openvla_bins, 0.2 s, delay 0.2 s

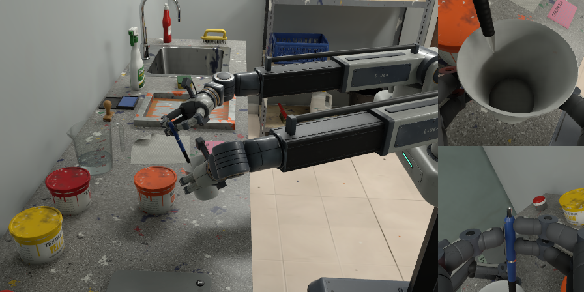R -114 -39 1023, -51 52 -68, -77 6 63, 8, tips 0 -15 130, 12 10 130, -12 10 131. L -40 82 1071, -26 22 94, 87 -37 33, 70, tips 0 47 145, 12 -41 147, -12 -39 146. Camera 724, 2 -87 -49

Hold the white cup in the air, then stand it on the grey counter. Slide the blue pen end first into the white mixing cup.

135 145 135 128 128 128 0 128 128 128 128 128 128 128 128 128 128 128 128 128 128 128 111 128 128 128 128 128 128 128 128 128
